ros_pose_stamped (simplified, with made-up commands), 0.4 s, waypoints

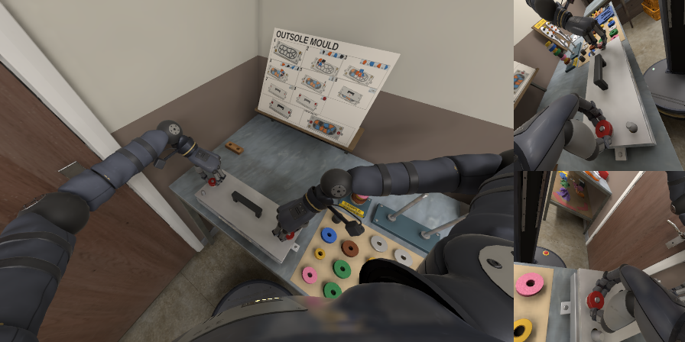R 282 -161 78, 0 0 -100, -13 99 0, 23, tips 13 28 123, 24 66 125, 6 65 125, -10 43 56, -22 42 51. L 538 49 80, 0 -1 -100, 50 86 -1, 23, tips 18 -28 124, 23 -67 126, 6 -65 125, -10 -42 56, -22 -42 51. Base. Head -14 52. Camera 125 -18 631, 59 -15 -79, -25 -97 0
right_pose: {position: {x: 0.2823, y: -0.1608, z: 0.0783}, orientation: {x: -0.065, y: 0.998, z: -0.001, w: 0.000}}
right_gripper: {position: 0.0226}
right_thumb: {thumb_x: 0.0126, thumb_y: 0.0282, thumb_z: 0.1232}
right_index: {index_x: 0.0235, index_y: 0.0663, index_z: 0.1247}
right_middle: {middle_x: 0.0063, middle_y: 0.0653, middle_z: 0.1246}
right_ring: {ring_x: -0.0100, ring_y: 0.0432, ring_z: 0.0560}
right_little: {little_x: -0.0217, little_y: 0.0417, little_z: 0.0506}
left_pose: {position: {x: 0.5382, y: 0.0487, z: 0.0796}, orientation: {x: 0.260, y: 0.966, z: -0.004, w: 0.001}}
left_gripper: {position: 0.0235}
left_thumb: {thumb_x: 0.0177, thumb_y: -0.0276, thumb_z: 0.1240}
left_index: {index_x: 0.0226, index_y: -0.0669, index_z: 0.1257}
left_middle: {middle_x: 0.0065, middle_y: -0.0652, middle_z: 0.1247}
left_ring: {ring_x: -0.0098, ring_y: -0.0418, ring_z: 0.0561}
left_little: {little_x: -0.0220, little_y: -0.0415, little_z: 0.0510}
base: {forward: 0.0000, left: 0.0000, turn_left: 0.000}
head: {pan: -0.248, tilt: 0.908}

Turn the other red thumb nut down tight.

right_pose: {position: {x: 0.2793, y: -0.1611, z: 0.0792}, orientation: {x: 0.015, y: 1.000, z: -0.002, w: 0.003}}
right_gripper: {position: 0.0075}
right_thumb: {thumb_x: 0.0303, thumb_y: 0.0693, thumb_z: 0.1022}
right_index: {index_x: 0.0206, index_y: 0.0443, index_z: 0.1157}
right_middle: {middle_x: 0.0052, middle_y: 0.0457, middle_z: 0.1150}
right_ring: {ring_x: -0.0102, ring_y: 0.0427, ring_z: 0.0557}
right_little: {little_x: -0.0213, little_y: 0.0417, little_z: 0.0505}
left_pose: {position: {x: 0.5358, y: 0.0494, z: 0.0794}, orientation: {x: 0.426, y: 0.905, z: 0.000, w: 0.001}}
left_gripper: {position: 0.0084}
left_thumb: {thumb_x: 0.0182, thumb_y: -0.0695, thumb_z: 0.1030}
left_index: {index_x: 0.0202, index_y: -0.0400, index_z: 0.1157}
left_middle: {middle_x: 0.0057, middle_y: -0.0462, middle_z: 0.1155}
left_ring: {ring_x: -0.0099, ring_y: -0.0434, ring_z: 0.0554}
left_little: {little_x: -0.0217, little_y: -0.0416, little_z: 0.0509}
head: {pan: -0.247, tilt: 0.908}
